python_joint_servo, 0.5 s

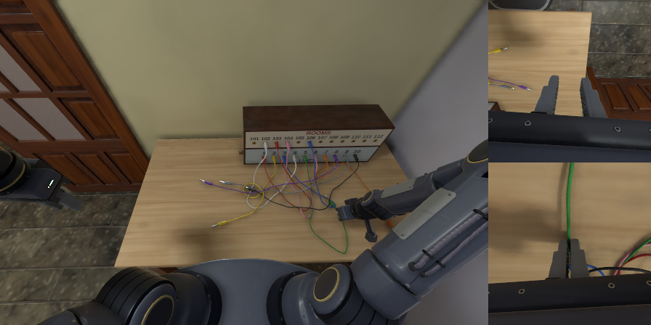R joints 35 33 -7 122 -3 2 -48, 358 -385 32, 26 4 -97, -15 99 0, 3. L joints -18 -30 -23 110 -31 89 -8, 236 384 383, 11 0 -99, 4 100 1, 28. Torso joints 587. Base. Head 0 52. Camera 47 0 773, 61 0 -79, 0 -100 0
right.servo_j([0.605, 0.579, -0.117, 2.136, -0.059, 0.031, -0.832])
right.gripper.move(0.003)
left.servo_j([-0.320, -0.517, -0.410, 1.925, -0.539, 1.555, -0.148])
left.gripper.move(0.028)
torso.move(0.587)
base.move(0.000, 0.000, 0.000)
head.move(0.001, 0.909)

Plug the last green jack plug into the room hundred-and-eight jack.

right.servo_j([0.727, 0.361, -0.055, 2.201, -0.079, 0.179, -0.900])
right.gripper.move(0.000)
